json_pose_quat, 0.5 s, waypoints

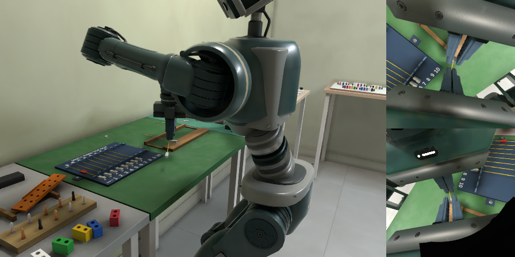R 341 -73 72, -37 62 -69, 86 50 -1, 9. L 322 -39 70, 0 0 -100, -87 -49 0, 1. Base. Camera -275 868 446, 46 -83 -30, -87 -49 4
{"right": {"position": [0.341, -0.073, 0.072], "rotation": [0.343, -0.459, -0.797, -0.193], "gripper": 0.009}, "left": {"position": [0.322, -0.039, 0.070], "rotation": [0.001, 0.864, -0.504, -0.002], "gripper": 0.001}, "base": [0.000, 0.000, 0.000]}

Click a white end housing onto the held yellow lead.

{"right": {"position": [0.338, -0.070, 0.072], "rotation": [0.346, -0.458, -0.795, -0.195], "gripper": 0.000}, "left": {"position": [0.327, -0.047, 0.071], "rotation": [0.003, 0.866, -0.500, 0.002], "gripper": 0.000}}
